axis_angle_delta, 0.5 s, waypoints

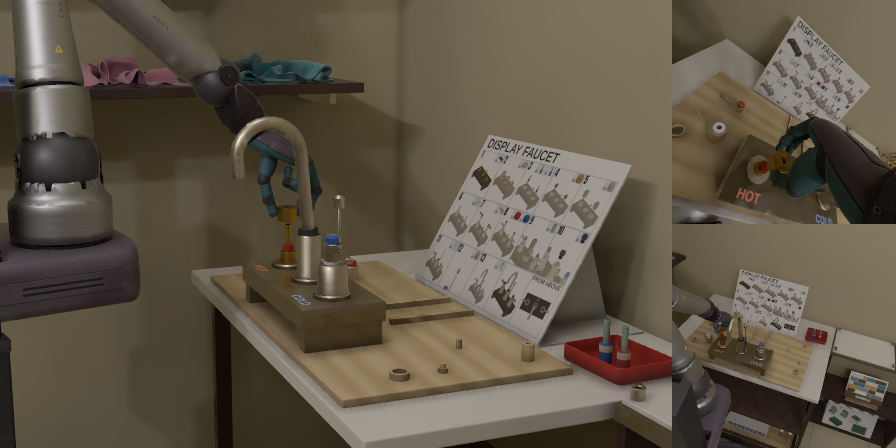R 442 20 174, 0 0 -100, 95 -33 0, 27, tips 15 24 124, 24 65 126, 6 67 125, -10 43 56, -22 42 51. Base. Camera -380 -1370 479, 54 82 -20, 84 -55 0

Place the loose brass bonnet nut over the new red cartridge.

position: 0.0 0.0 -0.8; rotation: -0.50 -0.44 -0.75 0.1; gripper: 1.2; thumb: 0.2 1.9 -0.5; index: -0.1 -0.9 -0.2; middle: 0.0 -0.9 -0.3; ring: 0.0 -0.1 0.0; little: 0.0 0.0 0.0
base: 0.0 0.0 0.0
